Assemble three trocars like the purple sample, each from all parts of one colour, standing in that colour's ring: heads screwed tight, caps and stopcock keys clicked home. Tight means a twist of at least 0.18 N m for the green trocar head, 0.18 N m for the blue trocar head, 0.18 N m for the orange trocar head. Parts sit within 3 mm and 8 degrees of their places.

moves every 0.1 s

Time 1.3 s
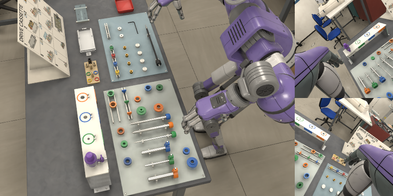C556 R520704483500600500401500486096t515488623i521606624m504606625r487607622e517657557 L544698366500600500599500514096t515512623i521394624m504394625r487393622e620702372

hold
R500498500 L500498500
R500492500e496501498 L501492500e495499499
R501485500500500501500e495498496 L501485500500500501500e493494498
R501479500e496492496 L500478500e492488498
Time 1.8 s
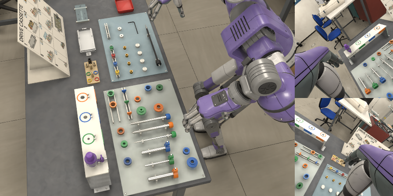C556 R520701483500600500401500486096t515488623i521606624m504606625r487607622e516657556 L544695366499600500599501514096t515512623i521394624m504394625r487393622e619701371

R501473500e499487498 L500473500e491482498
R500472500e501483499 L501472500e493479498
R500475500500500500500e502482500 L501475500500500500500e497479499
R501474500500500501500e504480501 L501474500e499478500
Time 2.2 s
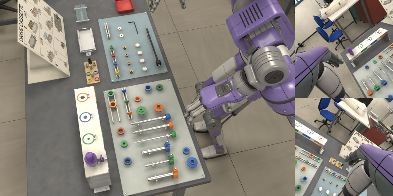C556 R520690483499600500401499486096t515488623i521606624m504606625r487607622e516650556 L544684366499600500599501514096t515512623i521394624m504394625r487393622e616693370

R501478500e504481501 L500478501e500479500
R501479500e505481502 L501479500500500501500e501480500
R500478500e506480502 L500478500e502479500
R500479500e506482503 L501480500e502479500
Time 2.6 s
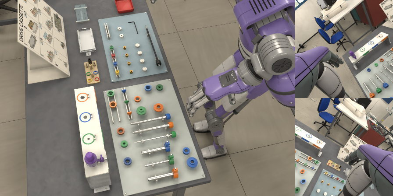C556 R521680483499600500401499486096t515488623i521606624m504606625r487607622e518642556 L545675366498600500599502514096t515512623i521394624m504394625r487393622e616684370

R501480500e507482503 L501480500e502479501
R501480500e509481504 L500480500e504477501
R500478500e511479505 L500478500e505474501
R499479500e513480505 L500479500e506472501
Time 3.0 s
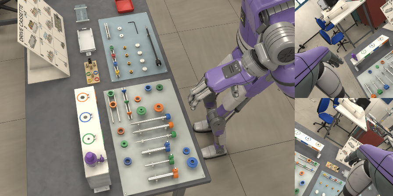C556 R521671483498600500401498486096t515488623i521606624m504606625r487607622e522634557 L545666366498600500599502514096t515512623i521394624m504394625r487393622e617674370

R499483500e514483506 L499482500500500499500e508473501
R498490500500500499500e514487506 L498489500e508477501
R497498500e508497504 L497498500500500498500e504488500
R498502500500500499500 L497502500e499497500
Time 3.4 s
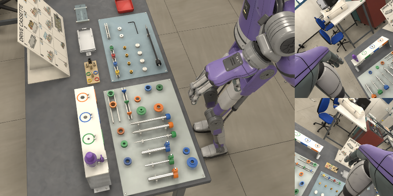C556 R520666483499600500401499486096t515488623i521606624m504606625r487607622e527629559 L544661366499600500599501514096t515512623i521394624m504394625r487393622e620665371

R498503500500500499500
R500499500 L500499500
hold
hold
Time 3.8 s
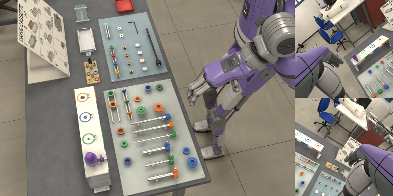C556 R520667483501600500401501486096t515488623i521606624m504606625r487607622e526630559 L543662366500600500599500514096t515512623i521394624m504394625r487393622e619665371

B504502496
B515507484
B530514469
B542520456
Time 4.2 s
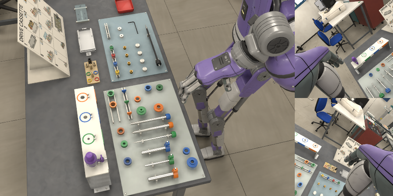C556 R516667484500600500400500490096t515488623i521606624m504606625r487607622e524630559 L535661366499600500600501510096t515512623i521394624m504394625r487393622e609666367

B550524448
B554525445
B551524448
B542520456
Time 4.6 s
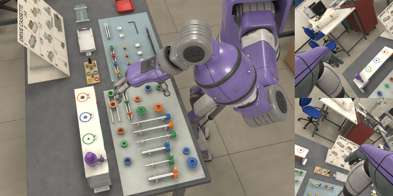C556 R493667485500600500400500505096t515488623i521606624m504606625r487607622e514630559 L494662365500600500600500495096t515512623i521394624m504394625r487393622e570665356

B529514469
B515507484
hold
hold
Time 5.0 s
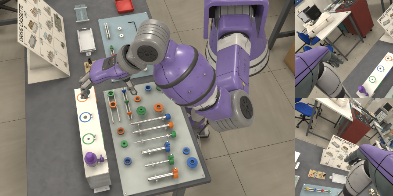C556 R485667487501600500401501511096t515488623i521606624m504606625r487607622e511630559 L479662367501600500599499489096t515512623i521394624m504394625r487393622e554665354

hold
hold
hold
hold
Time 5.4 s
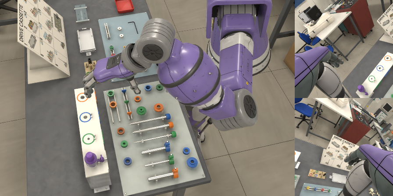C556 R486667487500600500401500511096t515488623i521606624m504606625r487607622e511630559 L480662367500600500599500489096t515512623i521394624m504394625r487393622e555666354

hold
hold
hold
hold
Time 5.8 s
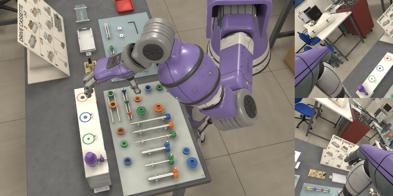C556 R486667487500600500401500511096t515488623i521606624m504606625r487607622e511630559 L480661368500600500599500489096t515512623i521394624m504394625r487393622e555666354

hold
Li498500500m500513500r500505501
Li496500500m500539491r500528499
Li495500500m501556468r501560478
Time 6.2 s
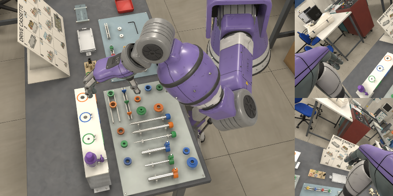C556 R486667487500600500401500511096t515488623i521606624m504606625r487607622e511630559 L480661367500600500599500489094t515512623i519394624m504412624r487404623e555666354

Lm502545454r502557452
Li498500500m502521461r505532448
Lr502507472
Lr500501492
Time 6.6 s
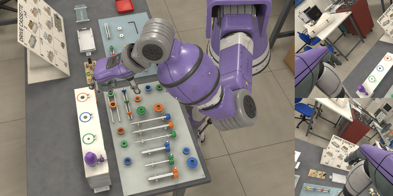C556 R486667487500600500401500511096t515488623i521606624m504606625r487607622e511630559 L480662367500600500599500489072t515512623i515395624m506456576r490460570e555666354

Lr500500496
L500501500
L499505499500498499500
L497513496500495498500
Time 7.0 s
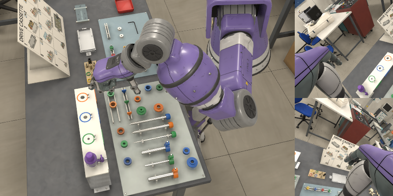C556 R486667487500600500401500511096t515488623i521606624m504606625r487607622e511630559 L480662367500600500600500490072t515512623i515394624m506456575r490460566e555666354

L495524493500491497500
L494535490500487496500
L494546489500483494500
L495555488499480494500e506527505
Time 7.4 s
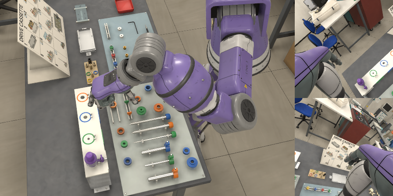C556 R486667487500600500401500511096t515488623i521606624m504606625r487607622e511630559 L478675364506600501600494507072t515512623i515394624m506456575r490460566e556672354

L498564489498478494500e506534508
L501570491497476495500e509539511
L504575494495475496500e513539513
L508575499494476498500e516540516
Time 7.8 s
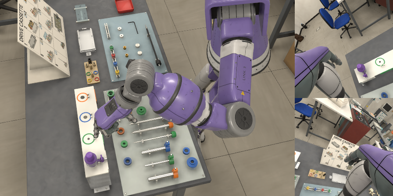C556 R486667487500600500401500511096t515488623i521606624m504606625r487607622e511630559 L478703360514599501591487540072t515512623i515394624m506456575r490460566e560686358

L513577505493476499500e519541519
L516572511493477502500e522540522
L519568518493479505500
L520560525494481508500
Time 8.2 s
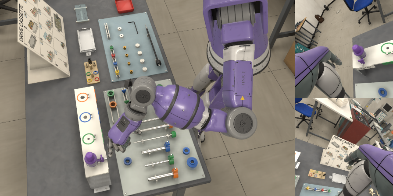C556 R486667487500600500401500511096t515488623i521606624m504606625r487607622e511630559 L483730363513599497576492565072t515512623i515394624m506456575r490460566e569703367

L522553531494483510500
L521542535495484513500
L521532538497486515500e530526534
L519522539499487516500e529521533
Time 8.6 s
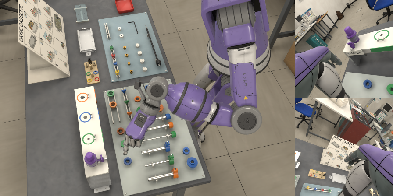C556 R486667487500600500401500511096t515488623i521606624m504606625r487607622e511630559 L492751377497600491556509582072t515512623i515394624m506456575r490460566e580715381

L517515540500488517500e526517532
L514506537501490517500
L513501534502491516500
L512497530502492514500e520508527
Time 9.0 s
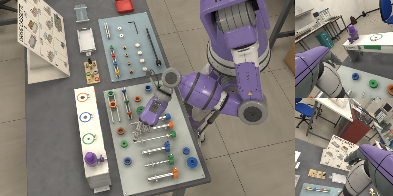C556 R486667487500600500401500511096t515488623i521606624m504606625r487607622e511630559 L498754393474596490539520590072t515512623i515394624m506456575r490460566e591722394

L510494525502493512500e516505521
L508494520502494511500
L505495514502496508500
L503496509501498505500
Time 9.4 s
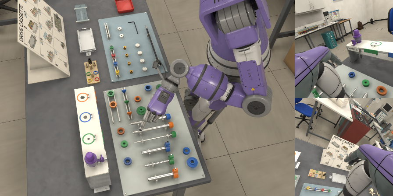C556 R486667487500600500401500511096t515488623i521606624m504606625r487607622e511630559 L501752402461591490528523593072t515512623i515394624m506456575r490460566e597723402

L501498504501499502500
hold
hold
L500500500500500500500
hold
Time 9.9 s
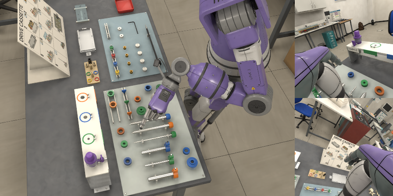C556 R486667487500600500401500511096t515488623i521606624m504606625r487607622e511630559 L501751403459591490527522594072t515512623i515394624m506456575r490460566e597723403

L506500497t500494502i500506502
L516500492500499501500t500489502i500511502
L529507486502494505500t500489501i500512501e534480497
L540516481505487511500t500489500i500511500e546473506
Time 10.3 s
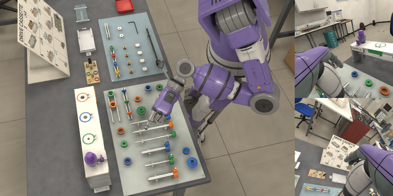C556 R486667487500600500401500511096t515488623i521606624m504606625r487607622e511630559 L507752400457590490523522595056t515502625i515406626m506456575r490460566e604719402

L547525479508481517500t500491499i500510499e552469518
L550528477510477521500t500490500i500511500e545468516
L545535478512477521500t500489500i500512500e531475512
L533541479512480519500t500489500i500511500e516488511
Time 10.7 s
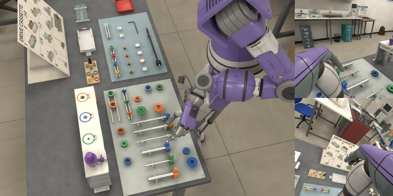C556 R486667487500600500401500511096t515488623i521606624m504606625r487607622e511630559 L525763391438578486491511599037t515490625i515419626m506456575r490460566e622707407

L517540484509486513500t500490500i500505500e502503513
L502533490505493507500t500499500i500504500e493511508
L495520497t500488498i501515497m500500497r500499498e489512503
L496509499500499500500t500498500i500501500m499500500r500499500
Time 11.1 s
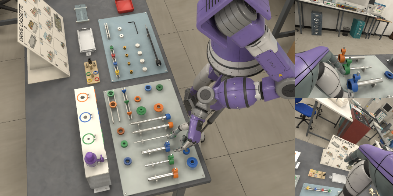C556 R486667487500600500401500511096t515488623i521606624m504606625r487607622e511630559 L528776386431570484478500598026t515482625i515427625m506456574r490460566e621709411

Lt500491499i500506499m500500499r500500499
L501500500t500504500i499493501m500500501r500500501
Lt500503500m500500501
Lr500500501
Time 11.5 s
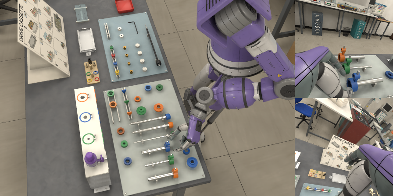C556 R486667487500600500401500511096t515488623i521606624m504606625r487607622e511630559 L528777386431570483477500597019t515477624i515430625m506457574r490460565e621710411

hold
hold
L494505499
L489511498500499500500
L486513497
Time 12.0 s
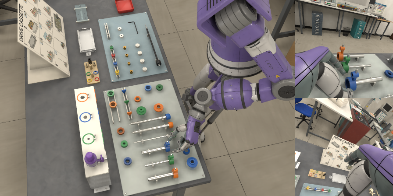C556 R486667487500600500401500511096t515488623i521606624m504606625r487607622e511630559 L526779386431570483477500597023t515480624i515427625m506457574r490460566e618712411

L488512498
L493507499
hold
L500500500
hold
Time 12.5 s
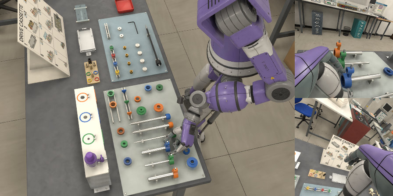C556 R486667487500600500401500511096t515488623i521606624m504606625r487607622e511630559 L522782385431571483476500597023t515480624i515427625m506457574r490460566e615715412

hold
Lt500495500i500504500
hold
Li500504500
Lt500496500i500504500
Lt500498500i500503500
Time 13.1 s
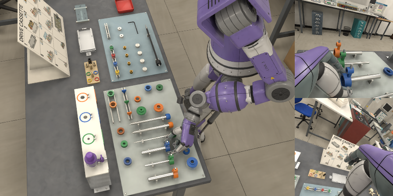C556 R486667487500600500401500511096t515488623i521606624m504606625r487607622e511630559 L522782385431571483476500597017t515475624i515430626m506457574r490460566e615715412

Lt500491498i501509498m500500498r500500498
Lt501485496i502516496m500500497r500500497
Lt501483495i502517495m500500497r500500497
L500495500t502482495i503519495m500500497r500500497
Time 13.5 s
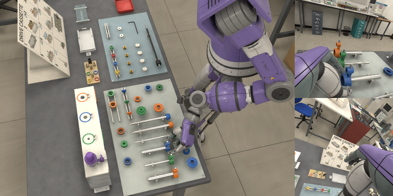C556 R486667487500600500401500511096t515488623i521606624m504606625r487607622e511630559 L522782385431571483476500597015t515474624i515431625m506457571r490460563e615715412

L500486500m500500497r500500497
L499472500i502519495m500500497r500500497e508491493
L496456501m500500497r500500497e509488491
L488447503e504493492
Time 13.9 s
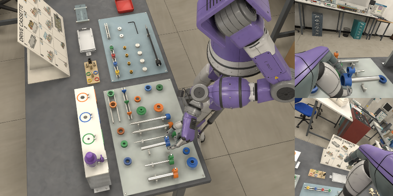C556 R486667487501600500401501511096t515488623i521606624m504606625r487607622e511630559 L522771385432571483476500597015t515474624i515432625m506456568r490460559e618712410

Re502497500 L476444506m500500497r500499498e491505494
L468452508498504494500e475516489
L463461508495511483500m500500497r500499498e459522478
L464470507492519474500e449518464
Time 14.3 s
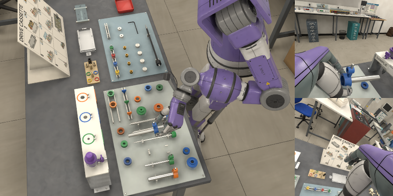C556 R486667487500600500401500511096t515488623i521606624m504606625r487607622e511629559 L509750389441580486486507599015t515474624i515432625m506456564r490458557e609717404

L468478506491526469500e445510457
L471481505491531468500m500499499r500498499e445500455
L472482505493534470500e447491455
L472481505496537472500e451483456
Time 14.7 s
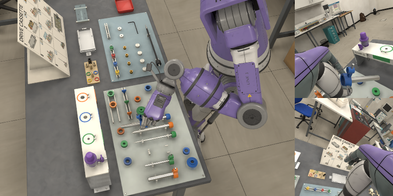C556 R486667487500600500401500511096t515488623i521606624m504606625r487607622e511629559 L498743391476597494534514593015t515474624i515432625m506456563r490457555e587718387

L473483505498539475500e456476459
L474483505500541479500
L475483505502543483500
L475483506504544488500
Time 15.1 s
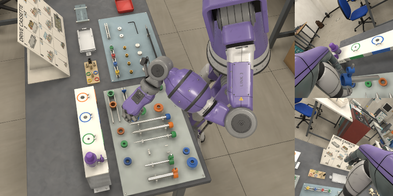C556 R486667487500600500401500511096t515488623i521606624m504606625r487607622e511629559 L489736393503600500582498558015t515474624i515432625m506455563r490456555e572707371

L475484506505544493500
L475484506504546498500
L476484506503545503500
L476485507502545507500
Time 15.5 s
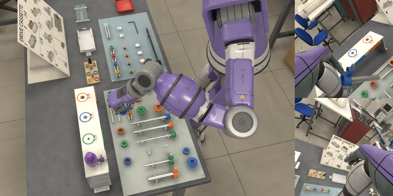C556 R486667487500600500401500511096t515488623i521606624m504606625r487607622e511629559 L479729396506600500600494498015t515474624i515432625m506455563r490456555e567695362

L475488507500544511500
L475490506496543515500
L476492506493541519500
L477494507490539521500
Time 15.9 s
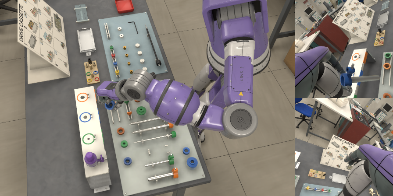C556 R486667487500600500401500511096t515488623i521606624m504606625r487607622e511629559 L470725398488599495584508447015t515474624i515432625m506455563r490456555e563688359

L476496507486537523500
L475498507482534525500
L474501507479531526500e488503502
L472502508479527524500t500482495e484506504
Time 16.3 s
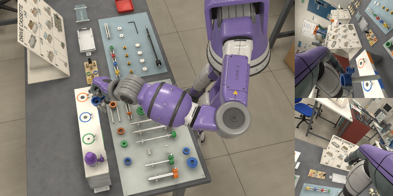C556 R486667487500600500401500511096t515488623i521606624m504606625r487607622e511629559 L457724401447584486539509409015t515474624i515432625m506455563r490456555e559686358

L468503508481521520500e479510507
L469502507487512514500
L475504506
L484503504498502502500
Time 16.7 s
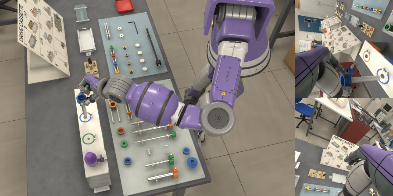C556 R486667487500600500401500511096t515488623i521606624m504606625r487607622e511629559 L445725403433572483524500403015t514474624i515432625m506455563r490456555e550691362

L493501502
L499501501500500500500
L501501500
hold
hold
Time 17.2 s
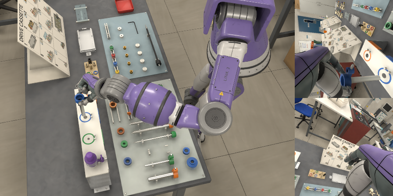C556 R486667487500600500401500511096t515488623i521606624m504606625r487607622e511629559 L444725404432572483524500403015t514474624i515432625m506455563r490456555e549692363

L500504500501500499500
L500509500502500499500
L500511499502500498500
L500510499502500499500
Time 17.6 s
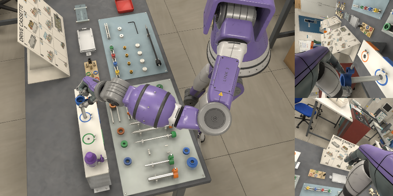C556 R486667487500600500401500511096t515488623i521606624m504606625r487607622e511630559 L444728404434573485524501403015t514474624i515432625m506455563r490456555e549693364

L500505500
hold
hold
L500500500500500499500
hold
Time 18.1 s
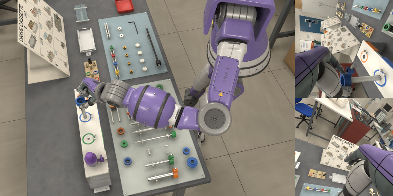C556 R486667487500600500401500511096t515488623i521606624m504606625r487607622e511630559 L444730404434574486524502403015t514474624i515432625m506455563r490456555e549694364

hold
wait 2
L500500499
L499503499
L499505500
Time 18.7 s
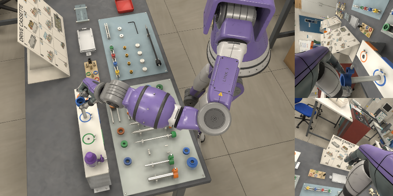C556 R486667487500600500401500511096t515488623i521606624m504606625r487607622e511629559 L444730403434574486524502403015t514474624i515432625m506455563r490456555e549694364

L500504501
Lt503482495
hold
hold
hold
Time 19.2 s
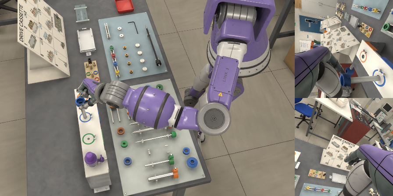C556 R486667487500600500401500511096t515488623i521606624m504606625r487607622e511630559 L444730404434574486524502403015t513474624i515432625m506455563r490456555e549694364

L500498500
L500494500
L500490500
L500489500
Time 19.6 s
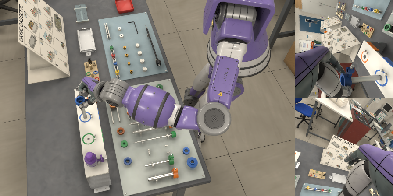C556 R486667487500600500401500511096t515488623i521606624m504606625r487607622e511630559 L444728404434574486524502403015t515474624i515432625m506455563r490456555e548693364

hold
hold
L500500500
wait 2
L500505499
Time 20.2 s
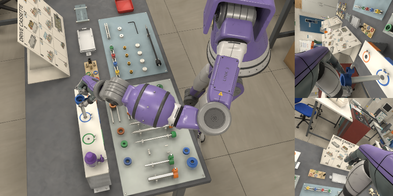C556 R486667487500600500401500511096t515488623i521606624m504606625r487607622e511629559 L444727404434574486524502403015t515474624i515432625m506455563r490456555e548693363

L500509499
L501509499
hold
L500500500
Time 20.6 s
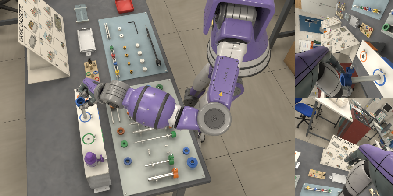C556 R486667487500600500401500511096t515488623i521606624m504606625r487607622e511630559 L444730403434574486524502403015t515474624i515432625m506455563r490456555e549694364

hold
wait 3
L500501500
L500503500
L500506500
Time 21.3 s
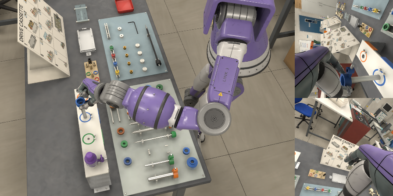C556 R486667487500600500401500511096t515488623i521606624m504606625r487607622e511629559 L444730403434574486524502403015t515474624i515432625m506455563r490456555e549694364

hold
hold
hold
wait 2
L500512501
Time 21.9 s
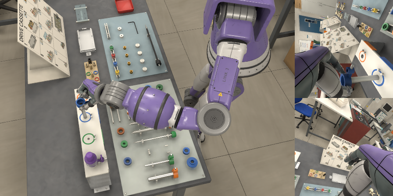C556 R486667487500600500401500511096t515488623i521606624m504606625r487607622e511630559 L444731403434574486524502403015t515474624i515432625m506455563r490456555e549694364

L500525501
L500536501
L500537501
L500534501
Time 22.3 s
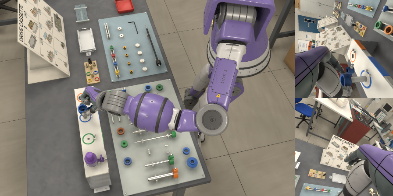C556 R486667487500600500401500511096t515488623i521606624m504606625r487607622e511630559 L443744404434574486524502403015t515474624i515432625m506455563r490456555e549700368

L500527500
L500521500
L501516500
L501509500
